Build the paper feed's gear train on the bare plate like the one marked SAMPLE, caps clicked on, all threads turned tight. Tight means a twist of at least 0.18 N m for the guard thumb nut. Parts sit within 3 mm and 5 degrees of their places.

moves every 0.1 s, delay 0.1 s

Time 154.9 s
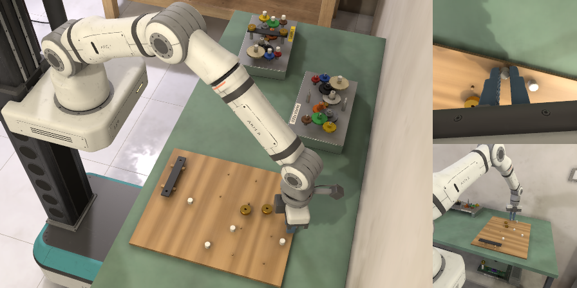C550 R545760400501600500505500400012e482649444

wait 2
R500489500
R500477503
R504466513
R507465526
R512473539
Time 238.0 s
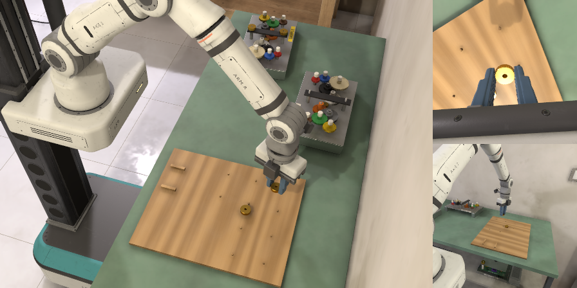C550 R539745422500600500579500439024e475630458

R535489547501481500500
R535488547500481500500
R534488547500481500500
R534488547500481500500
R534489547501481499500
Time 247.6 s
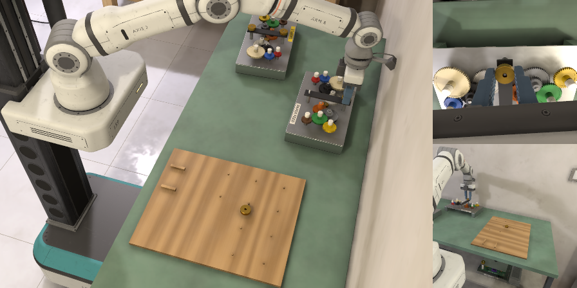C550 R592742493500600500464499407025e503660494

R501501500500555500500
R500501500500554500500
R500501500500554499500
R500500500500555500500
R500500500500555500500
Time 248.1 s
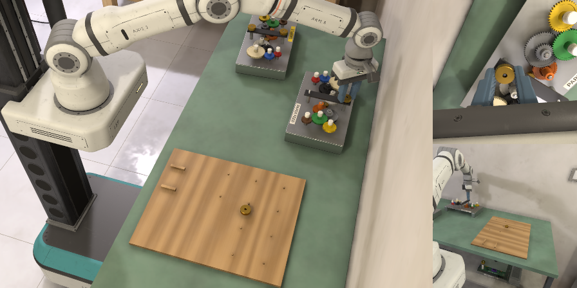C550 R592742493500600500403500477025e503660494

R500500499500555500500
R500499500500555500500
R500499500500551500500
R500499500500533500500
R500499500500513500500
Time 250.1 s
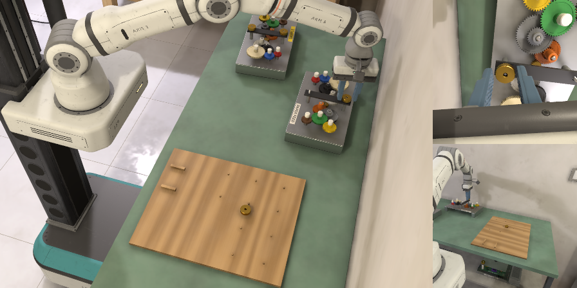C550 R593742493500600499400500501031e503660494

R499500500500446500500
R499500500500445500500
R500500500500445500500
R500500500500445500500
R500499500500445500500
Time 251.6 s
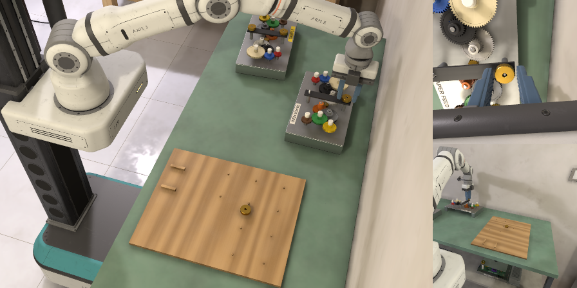C550 R593742493500600500597500477031e503660494

R499499500500449500489
R500499500500470500500
R500500500500496500500
R500500500500524500500
R500500500500543500500
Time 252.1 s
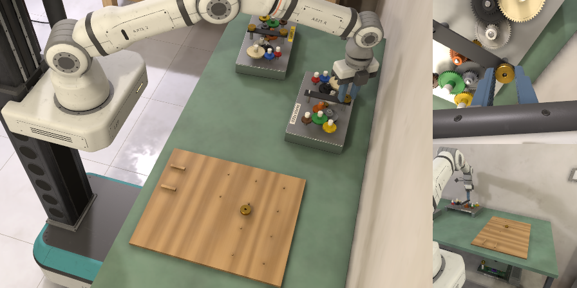C550 R593742493499600500596500527025e503660494

R500500500500553500493
R500501500500555500504
R500501500500555500500
R500502500500555500500
R500502500500555500500
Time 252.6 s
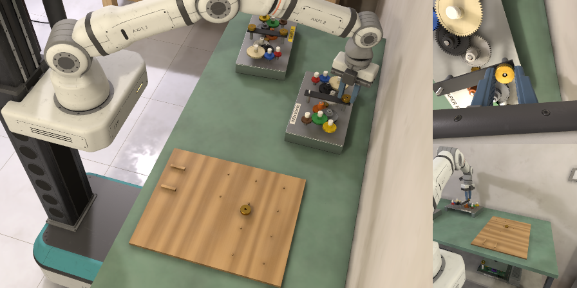C550 R593742493500600500579500438025e503660493

R500502500500555501500
R500502500500554501500
R500502500500554500500
R500502500500555500500
R500502500500555500500
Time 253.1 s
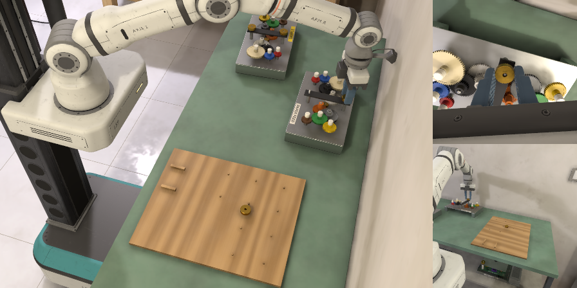C550 R592742493501600500493500400025e503660494

R500502500500555501500
R500502500500555500500
R500502500500555500500
R500502500500555500500
R500501500501555500500
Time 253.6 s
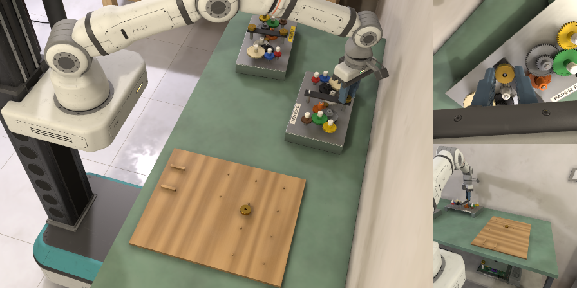C550 R593742493500600499413500450025e503659494

R500501500500554500500
R500501500500554501500
R500501500500555501500
R500500500500555500500
R500500500500551500500
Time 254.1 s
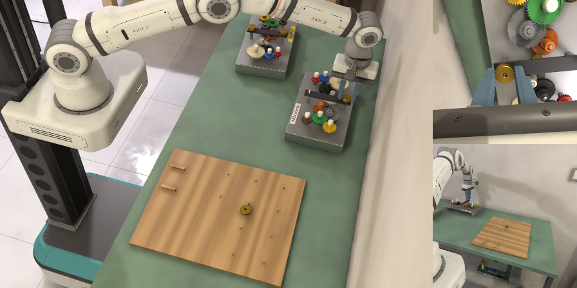C550 R593742493500600500410500544025e503660494

R500500500500533500500
R500500500500514500500
hold
hold
R500500500500496500510
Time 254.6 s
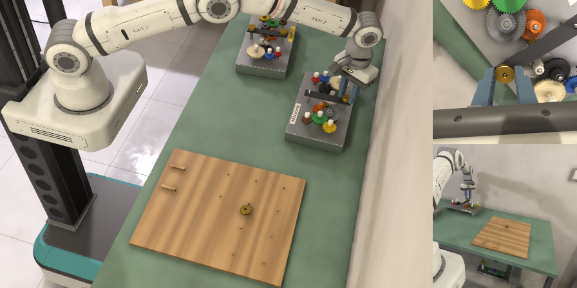C550 R593742493500600500434500575025e503660494

R500500500500490500505
R500500500500474500500
R500500500500457500500
R500499500500447500500
R500499500500445499500
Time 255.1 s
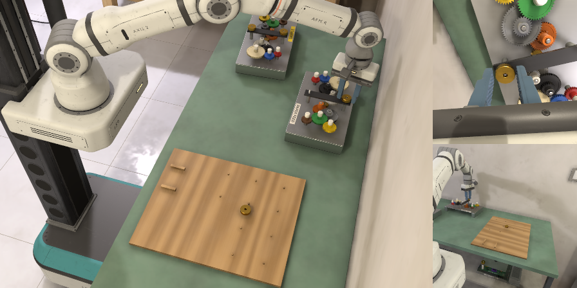C550 R593742493500600499408500539030e503660494

R500500500500445499500
R499500500500446500500
R500500500500446500500
R500499500500445500500
R500499500500445500500
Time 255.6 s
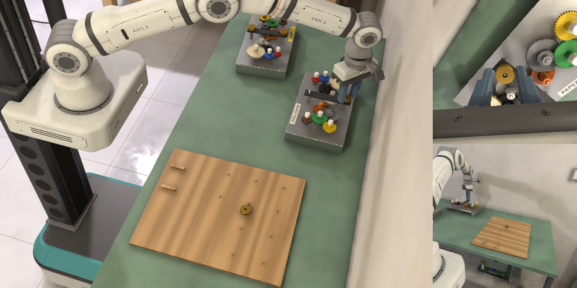C550 R593742493500600500416500446030e503660494

R500499500500445500500
R500500500500445500500
R500500500500445500500
R499500500500446500500
R499500500500446500500
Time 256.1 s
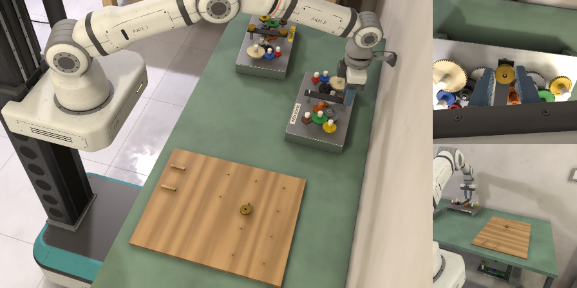C550 R593742493500600500498500400030e503660494

R499500500500445499500
R500499500500445499500
R500499500500445500500
R500500500500445500500
R500500500500445500500
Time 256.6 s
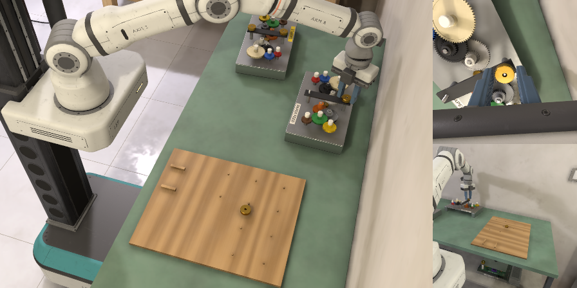C550 R593742493500600500582500442030e503660493

R500499500500446500500
R500500500500446499500
R500500500500449499489
R499499500500470500500
R499499500500496500500
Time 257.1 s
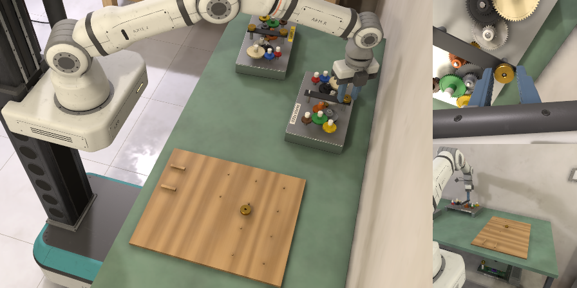C550 R593742493500600500595500530030e503660493

R500500500500524500500
R500501500500543500500
R500501500500553500500
R500501500500555500493
R500502500500555501504
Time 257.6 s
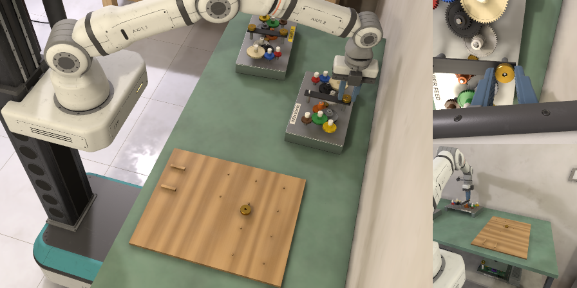C550 R592742493500600500596500473025e503660493

R500502500500555501500
R500502500500555501500
R500502500500555500500
R500502500500554500500
R501502500500554500500
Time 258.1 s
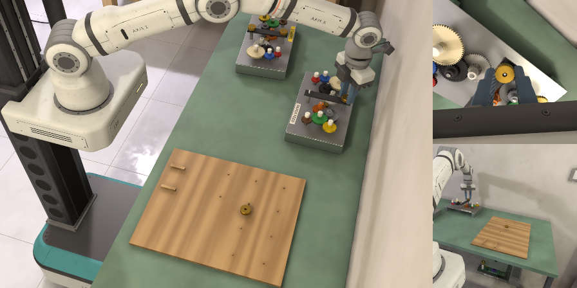C550 R592742493500600500531500405025e503660494

R501502500500555501500
R501502500500555500500
R501502500500555500500
R500502500500555500500
R500502500500555500500
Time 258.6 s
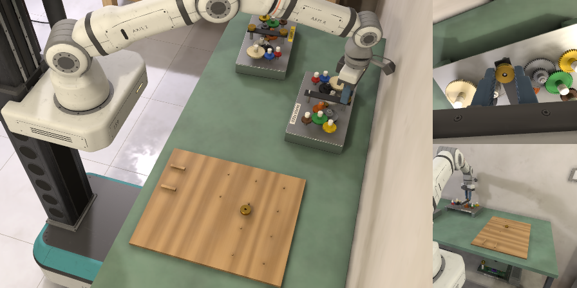C550 R592742493500600500439500421025e503660494

R500502500500555500500
R500502500500555500500
R500502500500555500500
R500501500500554500500
R500501500500554500500
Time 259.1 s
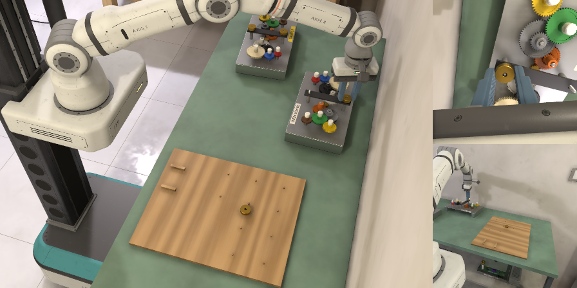C550 R593742493500600499400500506025e503660494

R500501500500555500500
R500500500501552500500
R500500500501533500500
R500500500500513501500
hold
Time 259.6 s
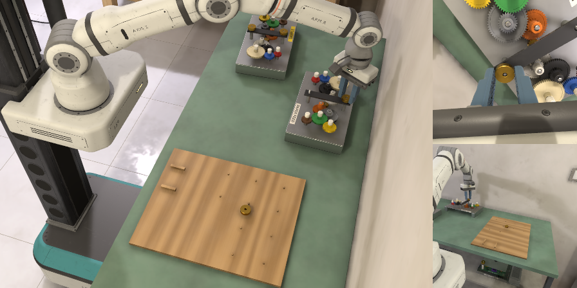C550 R593742493500600500433500574025e503660494

R500500500500500500500
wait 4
R500501500
hold
hold
R500501500500497500510
R500501500500491500505
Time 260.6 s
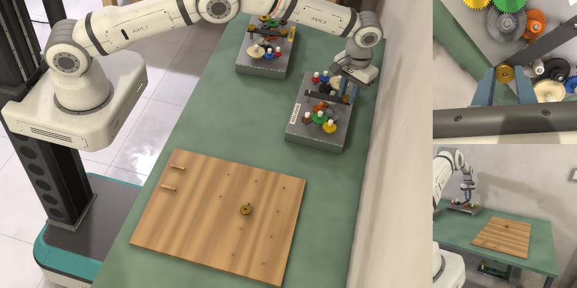C550 R593742493500600500433500574025e503660494

R500501500500474500500
R500501500500456500500
R500500500500447500500
R500499500500446500500
R500499500500446500500
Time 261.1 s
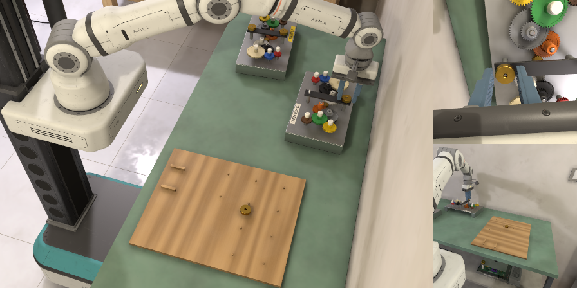C550 R593743493500600499402500520030e503660494

R499499500500445499500
R499500500500445499500
R500500500500445500500
R500500500500445500500
R500500500500445500500
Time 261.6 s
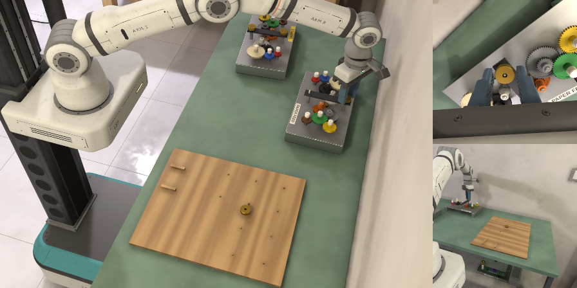C550 R593743493500600500428500430030e503660494

R500499500500446500500
R500500500500446500500
R500500500500445500500
R499499500500445500500
R500499500500445500500
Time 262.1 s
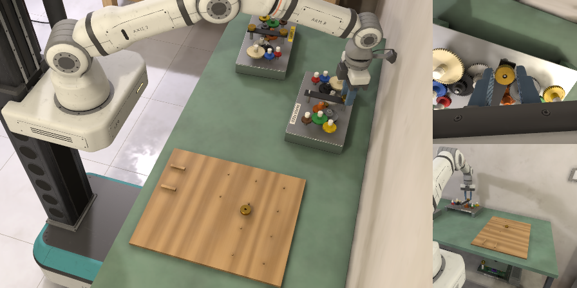C550 R593743493500600500518500402030e503660494

R500500500500445499500
R500500500500445499500
R499499500500446500500
R500499500500446500500
R500500500500445500500
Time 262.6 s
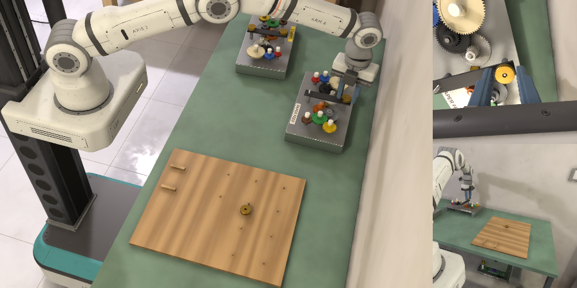C550 R593742493500600500591500459030e503660493

R499500500500445500500
R499500500500449499489
R500500500500470499500
R500499500500496500500
R500499500500524500500
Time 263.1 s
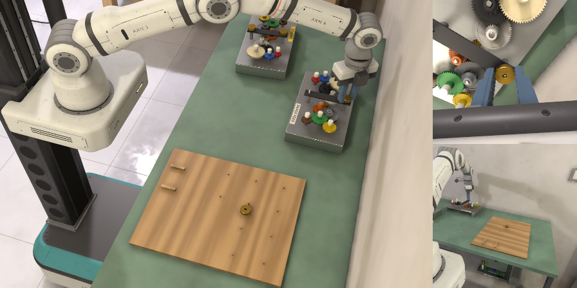C550 R592743493500600500595500532025e503660493

R500499500500544500500
R500500500500553500493
R500500500500555500504
R500501500500555501500
R500501500500555501500
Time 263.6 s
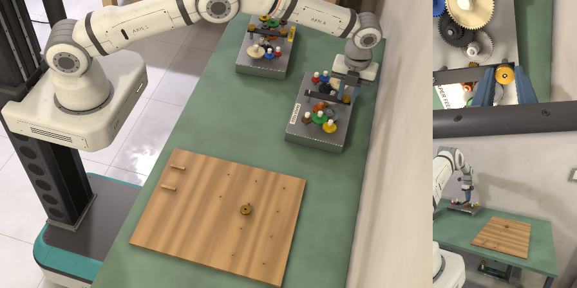C550 R593743493500600500589500454025e503660494

R500501500500554501500
R500501500500554500500
R500501500500555500500
R500501500500555500500
R500501500500555500500
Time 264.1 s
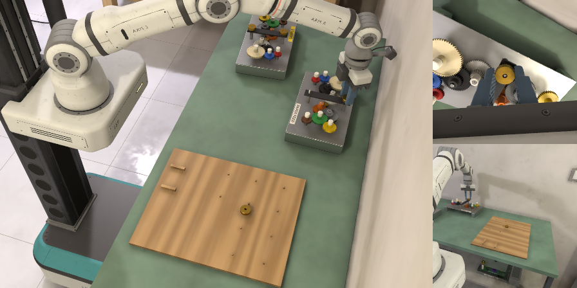C550 R593743493500600500522500402025e503660494

R500501500500555500500
R500501500500555501500
R500501500501555501500
R500501500500555500500
R500501500500555500500
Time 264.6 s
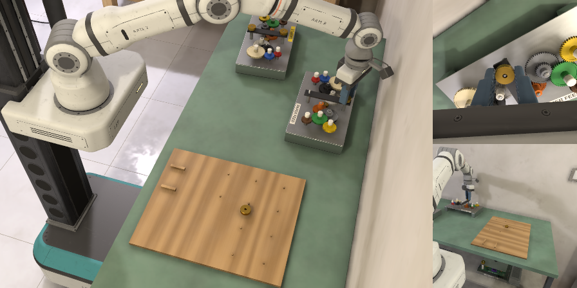C550 R593743493500600500425500434025e503660494

R500501500500554500500
R500500500500554500500
R500500500500555500500
R500500500500555500500
R500500500500555500500
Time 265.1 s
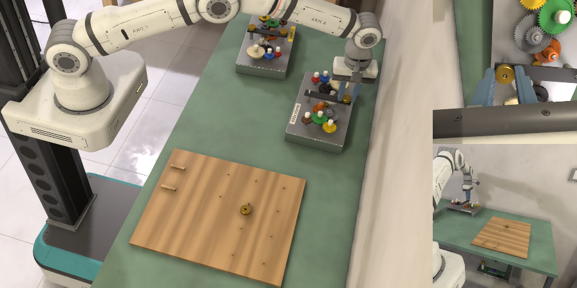C550 R593743493500600500401500516025e503660494

R500499500500551500500
R500499500500533500500
R500499500500513500500
hold
hold
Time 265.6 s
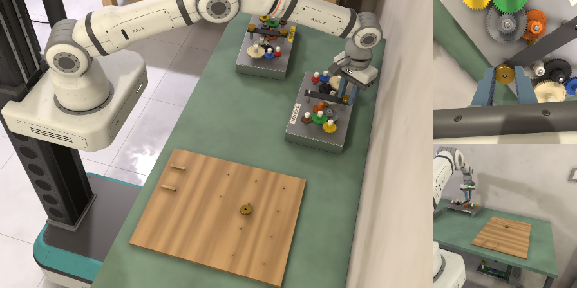C550 R592743493500600499433501574025e503660494

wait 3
R500498500
hold
hold
R500498500500497500510
R500498500500491500505
R500498500500475500500
R500500500500459500500
R500501500500450500500
R499501500500448500500
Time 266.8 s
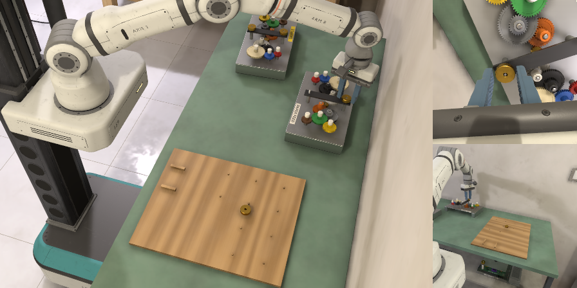C550 R593742493500600499413501549030e503660494

R499500500500447500500
R500499500500448500500
R500499500500448500500
R500500500500448500500
R500500500500447500500
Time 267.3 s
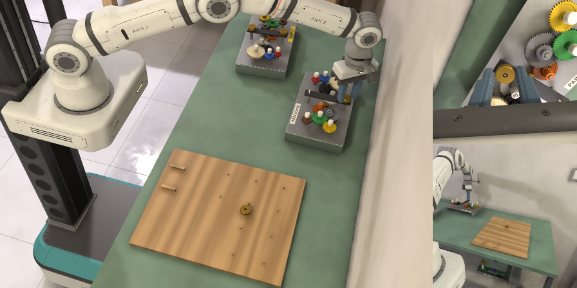C550 R593742493500600500409500459030e503660494

R500500500500451500489
R499500500500472500500
R499500500500497500500
R500499500500523500500
R500499500500541500500
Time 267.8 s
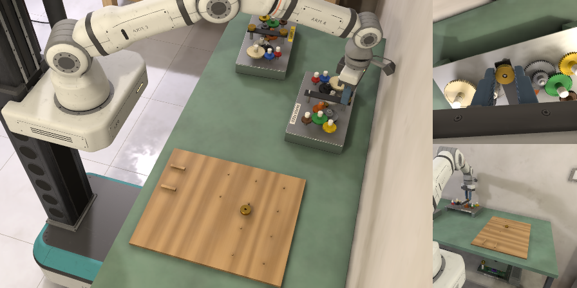C550 R593743493500600500448500415025e503660494

R500500500500551500494
R500500500500552500500
R500500500500552500500
R500500500500552500500
R500500501500553501500
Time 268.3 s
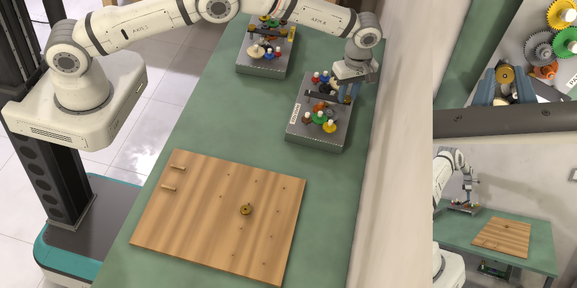C550 R593743493500600500402500481025e503660494

R500500501500553501500
R500500500500552500500
R500499500500549500500
R501499500500532500500
hold
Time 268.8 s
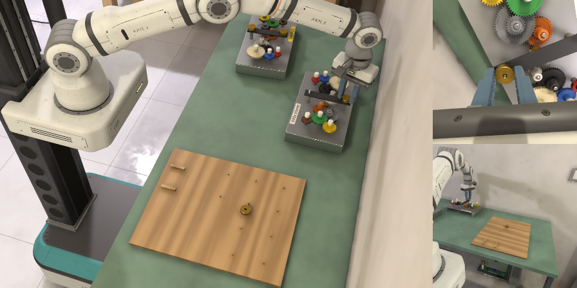C550 R592743493500600500426500567025e503660494

hold
hold
R501499500500497499510
R501499500500491499506
R501499500500473499500
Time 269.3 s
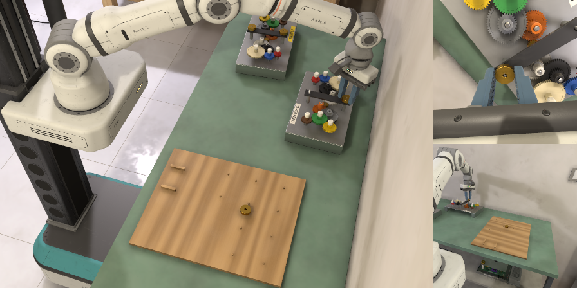C550 R592743493500600500432500573025e503660494

R500500500500455500500
R499500500500446500500
R500500500500444500500
R500499500500444500500
R500500500500444500500
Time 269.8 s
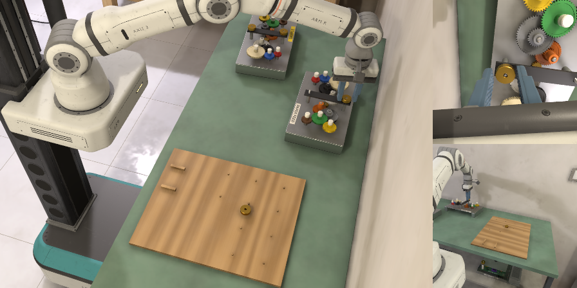C550 R593742493500600499400500500031e503660494

R499500500500444500500
R499500500500444500500
R500499500500444500500
R500499500501445500500
R500500500501445500500
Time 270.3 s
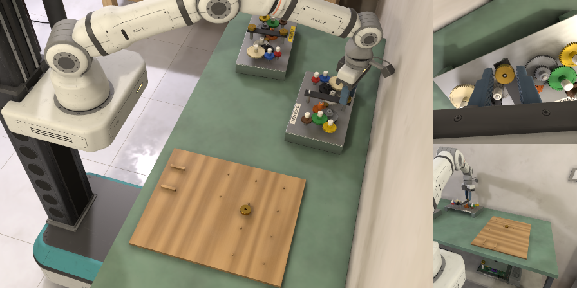C550 R593742493500600500446500416031e503660494

R500500500500444499500
R500500500500444499500
R499499501500444500500
R500500500500444500500
R500500500500444499500
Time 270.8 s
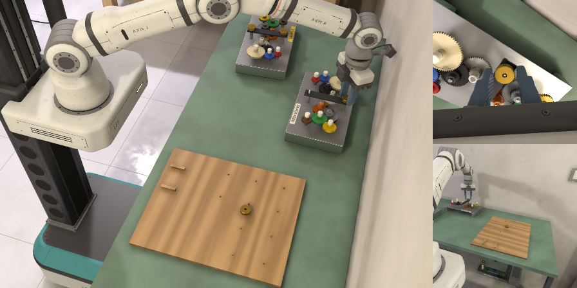C550 R593742493500600501541501409031e503660493

R499500500500445499500
R499499500500449500469
R500499500500469500500
R500500500500495500500
R500500500500524500500
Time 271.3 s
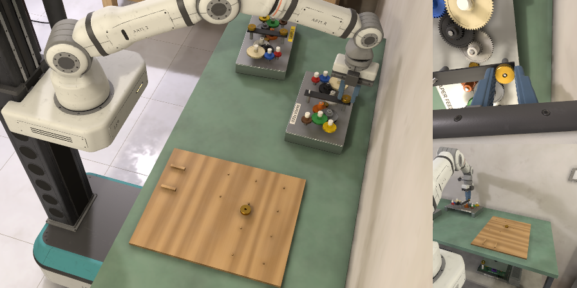C550 R593742493500600501593501462025e503660493

R500500500499543500500
R500500500499552500500
R500501500500554500500
R500501500500554500500
R500502500500554500500
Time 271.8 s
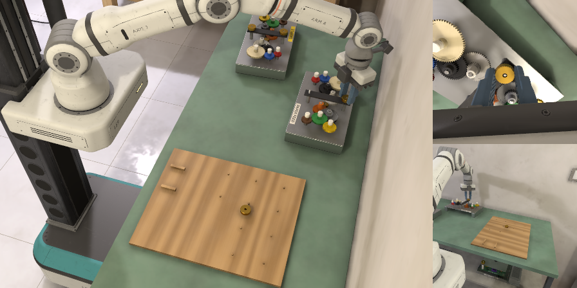C550 R593742493500600500538500408024e503660494

R500502500500554500500
R500502500500554500500
R500503500500553501500
R500503500500553501500
R500504500500554500500
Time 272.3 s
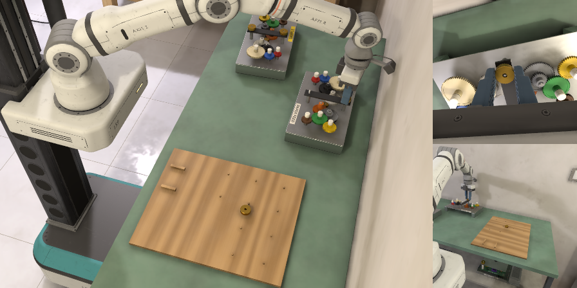C550 R593742493500600500447500415024e503660494

R500504500500551500500
R500504500500533500500
R500504500500514500500
hold
hold
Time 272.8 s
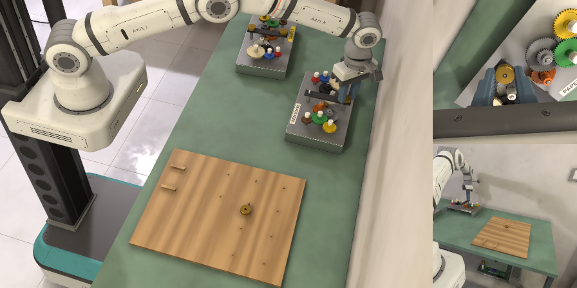C550 R593743493501600499409500458025e503660494

R500503500501524501500
R500503500501543501500
R500503500500535500500
R500502500500515500500
hold
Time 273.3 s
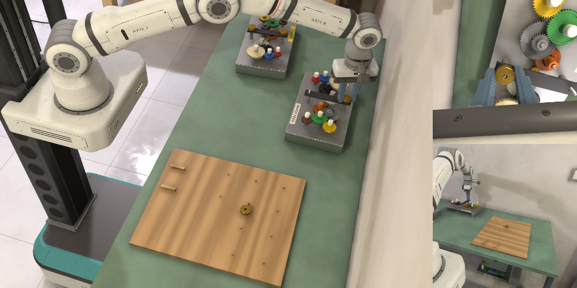C550 R593743493500600499400500497025e503660494

hold
R500500500500500500500
R500499500500500500510
R500498500500500500509
hold
R500499500
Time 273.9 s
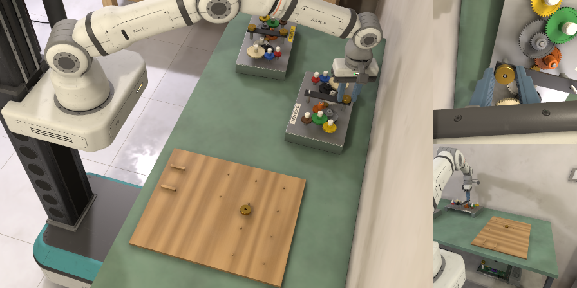C550 R593743493500600500400500499033e503660494

hold
hold
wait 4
R499500500
hold
hold
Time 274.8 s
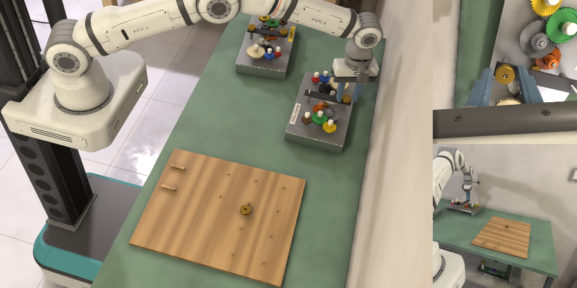C550 R593743493500600500400500499033e503660494

hold
R499488500
R497477497500498500503
R486475484500493500500
R473484470500487500500
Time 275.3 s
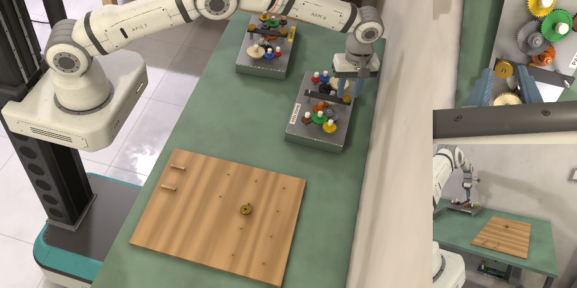C550 R592737492500600500400500496033e502657493

R464492460500483500500
R461498458500481500500
R461502457500481500500
R462504457500481500500
R462505457500481500500
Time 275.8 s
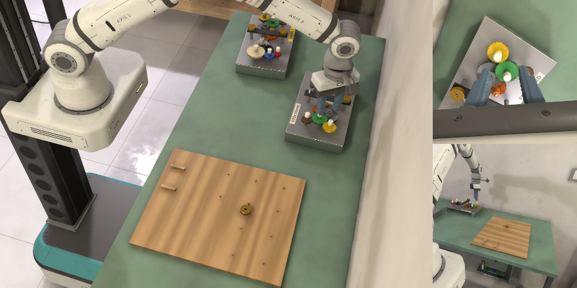C550 R573735472501600500406501466036e490638484

R462507457499481500500
R462510457499481501500
R462512458500482501500
R463514458500482500500
R462514458500482500500
